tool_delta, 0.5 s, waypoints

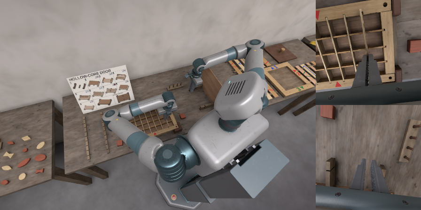R 281 962 736, 0 100 0, -33 0 94, 14. L 75 1005 502, 0 100 0, 94 0 34, 3. Base. Camera 1904, 2 85 52, 100 -2 0

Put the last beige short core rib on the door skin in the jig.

R500500500500500500500 L499500518499501501497 B500500500
